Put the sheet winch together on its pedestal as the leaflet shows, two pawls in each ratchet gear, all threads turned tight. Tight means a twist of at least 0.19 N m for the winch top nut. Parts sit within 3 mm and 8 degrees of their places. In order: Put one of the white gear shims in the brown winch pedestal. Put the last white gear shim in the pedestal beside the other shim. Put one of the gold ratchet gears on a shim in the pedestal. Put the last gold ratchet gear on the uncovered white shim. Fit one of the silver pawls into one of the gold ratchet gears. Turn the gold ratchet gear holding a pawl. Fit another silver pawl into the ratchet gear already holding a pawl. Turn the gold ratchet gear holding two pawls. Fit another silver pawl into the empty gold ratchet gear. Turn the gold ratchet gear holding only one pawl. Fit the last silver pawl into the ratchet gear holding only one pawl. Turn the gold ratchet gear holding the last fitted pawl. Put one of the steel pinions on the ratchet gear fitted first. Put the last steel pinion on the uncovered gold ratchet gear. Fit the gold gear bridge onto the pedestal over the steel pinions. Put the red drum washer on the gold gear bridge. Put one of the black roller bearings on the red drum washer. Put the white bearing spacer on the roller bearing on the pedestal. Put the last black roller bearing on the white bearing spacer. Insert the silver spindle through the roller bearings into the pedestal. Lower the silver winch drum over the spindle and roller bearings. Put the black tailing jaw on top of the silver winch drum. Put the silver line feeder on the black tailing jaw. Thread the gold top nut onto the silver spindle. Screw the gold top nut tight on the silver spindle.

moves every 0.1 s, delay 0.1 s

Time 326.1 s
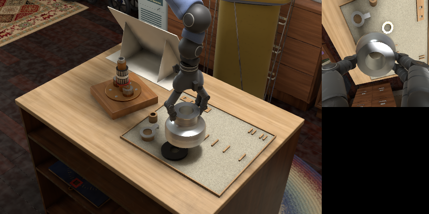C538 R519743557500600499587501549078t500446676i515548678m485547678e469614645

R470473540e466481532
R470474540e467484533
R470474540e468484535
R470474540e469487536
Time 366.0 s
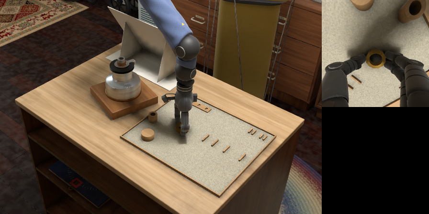C538 R521786581500600500492500600047t500464677i515534678m485534678e464636646

Rt500512496i500492498m500493498
Rt500518494i500487496m500488497
hold
Rt500519495i500484496m500485497
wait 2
R501498500
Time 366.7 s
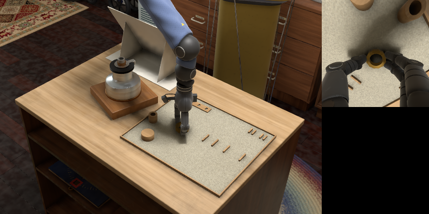C538 R521786581500600500492500600045t500466676i515533677m485534678e464636646

R500496501500499500500
R496489505500496500500e489498508
R490481511500492500500e480497516
R480472518500486500500e475487522
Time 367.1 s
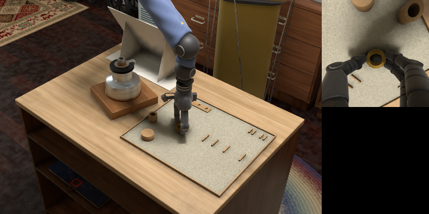C538 R520783582500600500488500599045t500466676i515533677m485534678e459635650

R473467524500480500500
R470465527500477500500
R468466528501476500500e465484538
R467466528501476500500e466488540
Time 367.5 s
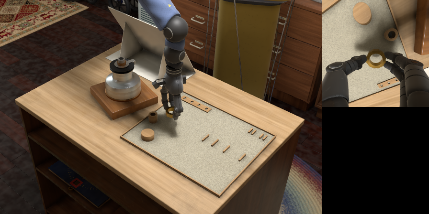C538 R508769592500600499459501591045t500466676i515533677m485534678e446625664

R466466529501476500500e471481539
R468465529501476500500e472483541
R468465529501476500500e471491545
R467465529501476500500e473490546
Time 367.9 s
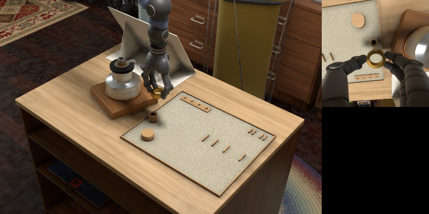C538 R493754604501600499430501571045t500466676i515533677m485534678e432619683

R467465529501476500500e478484544
R468465528501476501500
R467466529501476501500
R466471530502475500500
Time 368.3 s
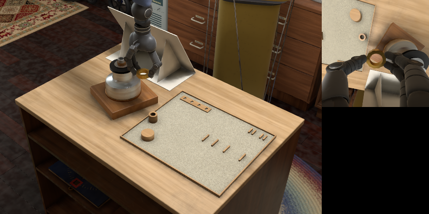C538 R479739617500600499409501541045t500466676i515533677m485534678e423613704

R464478531502474500500
R466489530501475501500
R470498527501478501500e489503535
R480504518501485501500
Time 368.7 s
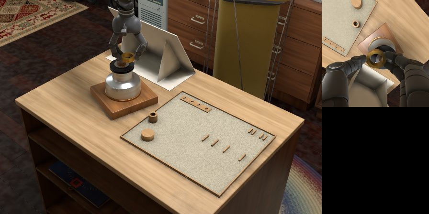C538 R464732630500600499400501505045t500466676i515533677m485534678e416613722

R491506509501492500500
R498504503
hold
R501499501500500501500
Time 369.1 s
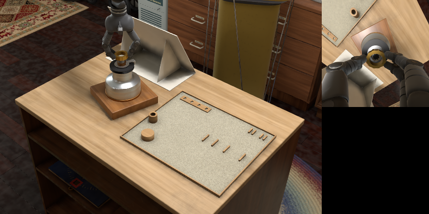C538 R459734633501600500400501494045t500466676i515533677m485534678e415614725

hold
hold
R501500501
hold
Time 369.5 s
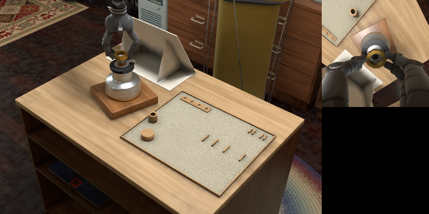C538 R459734633500600500400500494045t500466676i515533677m485534678e416614725

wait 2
R501504501
R501508501
R502511501
R502510500
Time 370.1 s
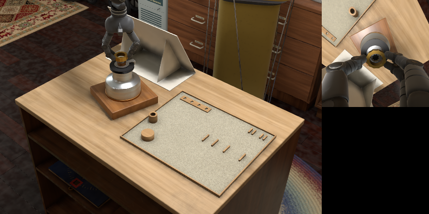C538 R459737633500600500400500494045t500466676i515533677m485534678e416615724

R501507500
R501503500
R501501501
R501500500i500487497
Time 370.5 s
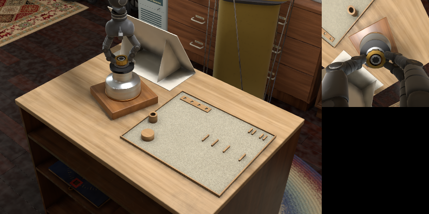C538 R459739633500600500400500494045t500465676i515532677m485533678e416616723

hold
R502500500
R502501501
hold
R502501502
R501501502
hold
R500502502
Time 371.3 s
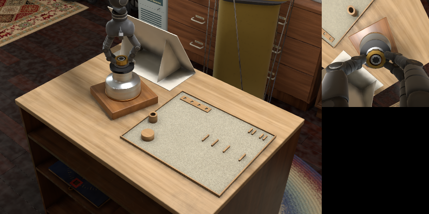C538 R459739633500600500400500494045t500465676i515532677m485533678e415616723

R500502501
R501502501
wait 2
R501502501500511500500
R501502500500524500500t500518495i500488498m500488497e499502501
R501501500500536500500
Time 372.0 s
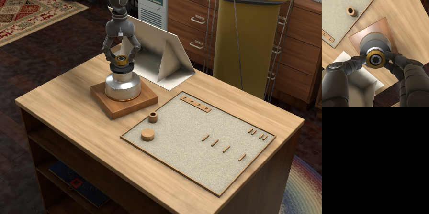C538 R459740633500600500400500505045t500465676i515532677m485533678e415617723

R501502500499545500500t500517495i500489498e499504502
R500502500499549500500
R500501500499549500500
R500502500500549500500m500488497e498506503
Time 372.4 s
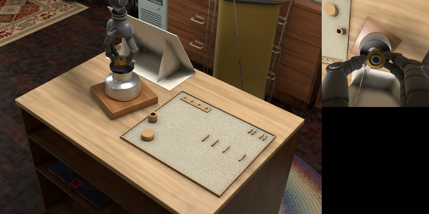C538 R459740633500600500424500565045t500465676i515532677m485533678e415619724

R500502500500550500500
R500501500499550500500e499502504
R500501501499550500500
R500501501499549500500
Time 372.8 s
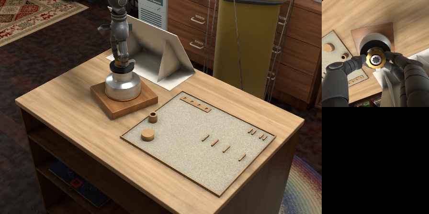C538 R459740633500600500486500599045t500466676i515533677m485534678e415620724

R500502501499549500500e499505503
R501502501499550501500
R501501501499550501500
R501501501499550500500e499504504
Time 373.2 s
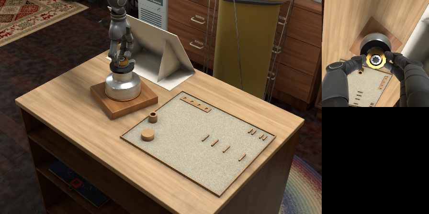C538 R459740633500600500556500583045t500466676i515533677m485534678e414622725

R501502501499550500500
R501501501499549501500
R501501501499549501500
R501501501499550501500e499502503
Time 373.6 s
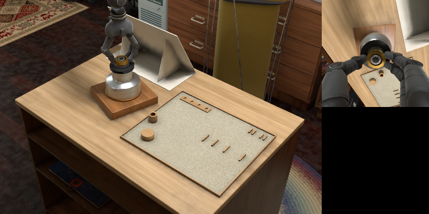C538 R459740633501600500597499524045t500466676i515533677m485534678e414624726

R501501501500550501500
R501501500500549501500
R501501500500549501500
R501501501499550502500e500502501
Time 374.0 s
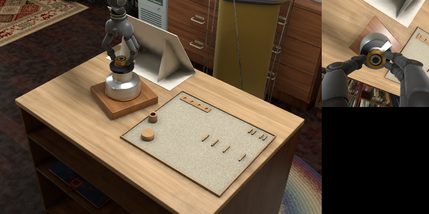C538 R459740634501600500588499453045t500466676i515533677m485534678e414625726

R501501501500550502500
R501501500500549501500
R501501500500548501500e500503499
R501501500500548501500
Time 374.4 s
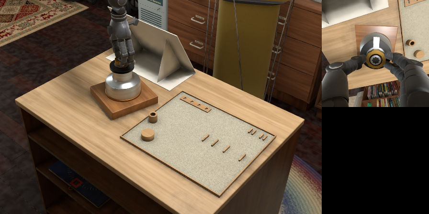C538 R459740634501600500535499406045t500465676i515532677m485534677e413626727

R501501500500549501500
R501501500500545501500e500502499
R501501500501536501500
R501501500501523500500
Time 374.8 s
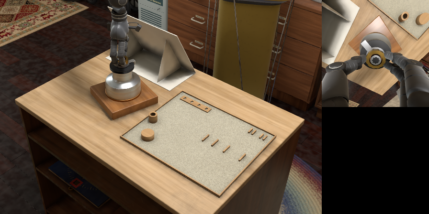C538 R459740633500600499469499405045t500465676i515532677m485533677e413627726

R501501501500511500500
hold
hold
R501502501t500513497i500492499m500491498
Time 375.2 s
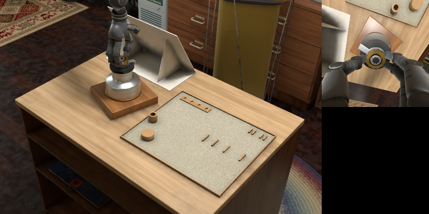C538 R459740633500600499455499411045t500465676i515532677m485533677e413627727

Rt500504499i500497499m500497499
R501502501501500500500t500499500i500501500m500501500
Rt500498500i500502500m500502500
R501501501t500497500i500503500m500503500
Rt500496500i500504500m500504500
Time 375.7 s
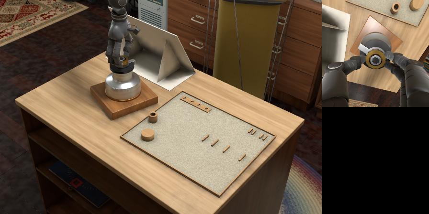C538 R459740633500600500455500411050t500462676i515535677m485535677e413627726

Rt500494500i500507500m500505500
Rt500496500m500504500
Ri500504501m500503501
hold
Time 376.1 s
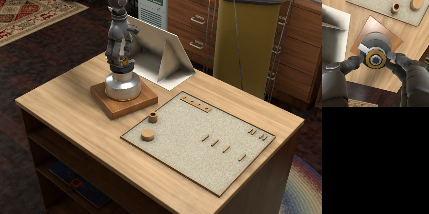C538 R459740633500600500455500411061t500457676i515541678m485540678e413627726

R501500501500498500500
R501499501500489500500
R501498501500477500500e501496500
R501498501500465500500
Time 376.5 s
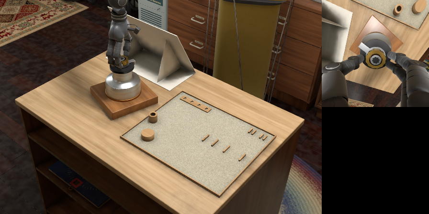C538 R459740633500600500471500404062t500457676i515542678m485541678e413627726

R501499501500456500500
R500500501500453500500e500497501
R500501501500453500500
R501500501500453500500
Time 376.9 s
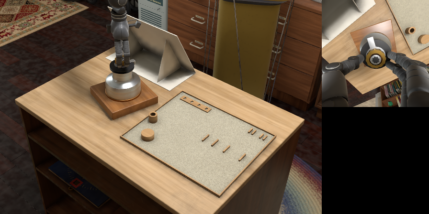C538 R459740633500600500538500407062t500457676i515542678m485541678e414625726

R501500501501453500500e500498500
R500500500500453500500
R501500500500452500500e500496501
R501500501500452500500
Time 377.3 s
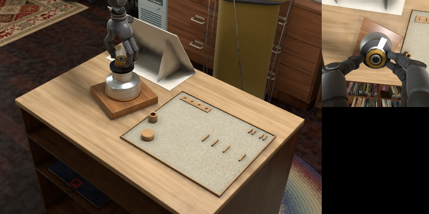C538 R459740633500600500589500454062t500457676i515542678m485541678e414624726

R501499500500451500500
R501500500500451500500e500498501
R501500500500451500500
R501500500500451500500e501496499
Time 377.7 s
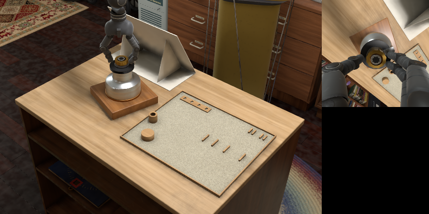C538 R459740633500600500597500526062t500457676i515542678m485541678e414623726

R501500500500452500500
R501499500500452500500
R502500501501451500500e501496498
R502500500500451500500
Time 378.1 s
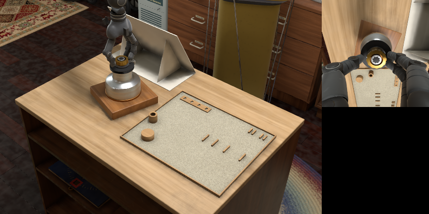C538 R458740633500600500555500584062t500457676i515542678m485541678e414622725

R502500500500451500500e501496499
R502500501500451500500
R502499500500451500500e501496499
R502500501500452500500
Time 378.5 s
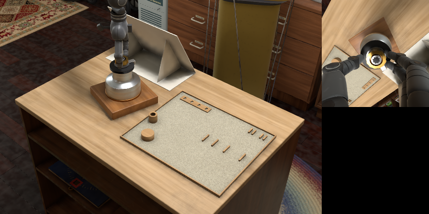C538 R459740633500600500485500599062t500457676i515542678m485541678e415620724

R502500501500452500500e501495500
R502500502501451500500
R502499501501451500500
R502500501500451499500e500496502
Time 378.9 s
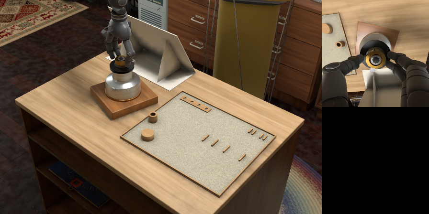C538 R459740633500600500423500563062t500457676i515542678m485541678e415618723

R502500501500451499500
R502500501500455500500
R501500501500464500500
R501500501500476500500
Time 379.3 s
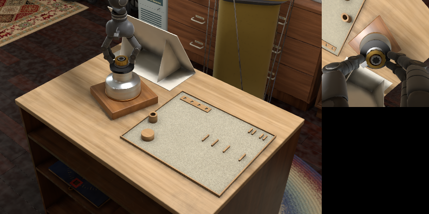C538 R459740633500600500400500504062t500457676i515542678m485541678e415617723

R501500501500489500500
hold
hold
Rt500503500i500496500m500496500
Rt500511500i500488500m500488500
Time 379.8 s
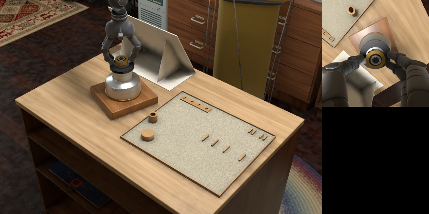C538 R459740633500600500400500494061t500458676i515541678m485541678e415617723

Rt500512500i500488500m500488500
Rt500503500i500498499m500499499
Rt500504499i500499499m500497499
Rt500511497i500494498m500491497
Rt500516495i500489497m500487496
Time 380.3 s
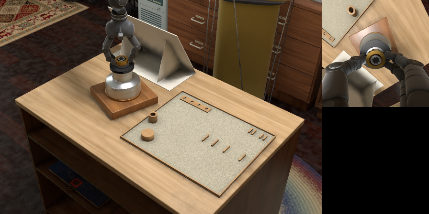C538 R459740633500600500400500494046t500465676i515533677m485534678e415617723

R501499501m500488497
R501499501500501500500t500517496i500489498m500486497
R501499501500510500500i500489498e500498501
R501499501500522500500
R501499500500534501500t500517495
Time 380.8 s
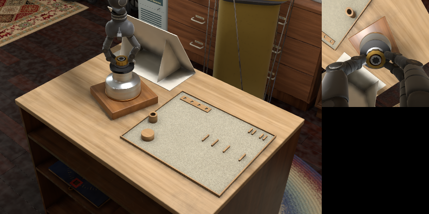C538 R459740633501600500400501510045t500465676i515532678m485534678e415617723

R501499500500543501500
R501499500499548501500e499504502
R500499501499549500500
R500499500499549500500e499503503
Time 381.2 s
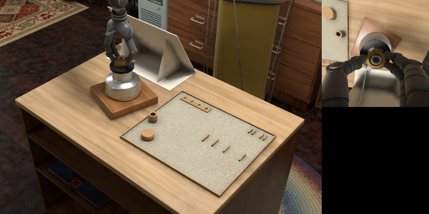C538 R459740633500600500429500570045t500465676i515532678m485534678e415619724

R500499500500549501500
R501499500500549501500
R501499500500549500500e499505502
R500499501499549500500
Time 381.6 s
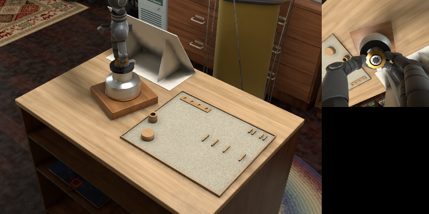C538 R459740633500600500494500600045t500466676i515533678m485534678e415620724

R501499501499549501500e499503503
R501499501500549501500
R501499500500549501500
R501499501499549501500e499504503
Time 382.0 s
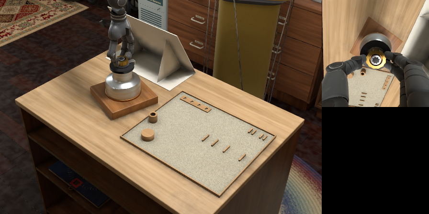C538 R459740633500600501563499578045t500466676i515533678m485534678e414622724

R501499501499549501500
R501499501499549500500e499503504
R501499501499549501500
R501499501499548501500e500501502
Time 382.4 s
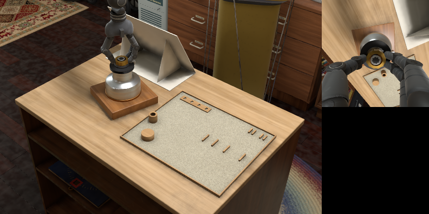C538 R459740633500600500599500516045t500466676i515533678m485534678e414623726

R501499500500548501500
R501499500500549501500
R501499500500549501500e499504501
R501499501499548501500
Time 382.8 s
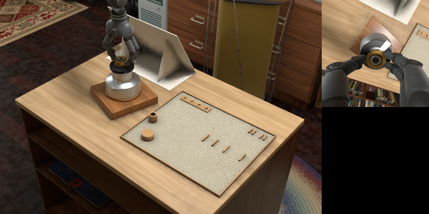C538 R459740634501600500584500446045t500466676i515533678m485534678e414625726

R501499500499547501500e500501501
R501499500500547501500
R501499500500547501500
R501499500500547501500e500502500
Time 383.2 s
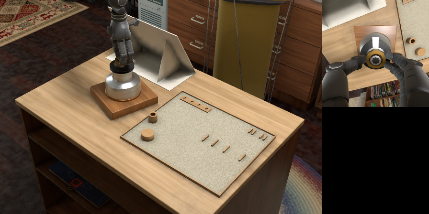C538 R459740634500600500530499404045t500465676i515533678m485534678e413626726

R501499500500548501500
R501499500500546501500
R501499500500537500500e500502500
R501499500500526500500
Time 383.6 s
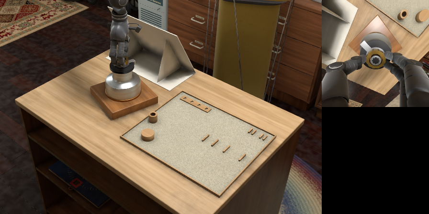C538 R459740633500600500466500406045t500465676i515532678m485533678e413627726

R501499501501513500500
hold
hold
Rt500514496i500491498m500488497
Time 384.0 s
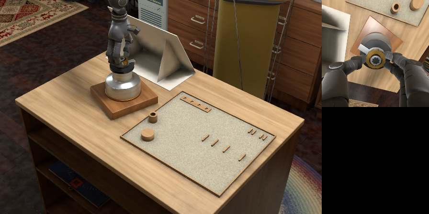C538 R459740633500600500455500411046t500464677i515533678m485534678e413627726

Rt500506499i500496499m500495499
Rt500499500i500501500m500501500
Rt500498500i500502500m500502500
Rt500497500i500503500m500503500
R501500501t500497500i500504500m500504500
Rt500495500i500508500m500506500
Ri500506500
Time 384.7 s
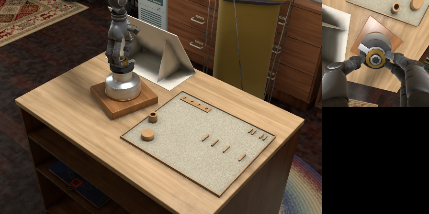C538 R459740633500600500455501411056t500460677i515538678m485538678e413627726

hold
hold
hold
R501500501500491500500
R501500501500479500500
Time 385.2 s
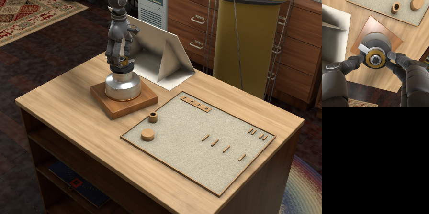C538 R459740633500600501460501408061t500457677i515541678m485541678e413627726

R501500501500467500500e499497503
R501500501500457500500
R501499501500453500500e499496503
R501499501500453500500
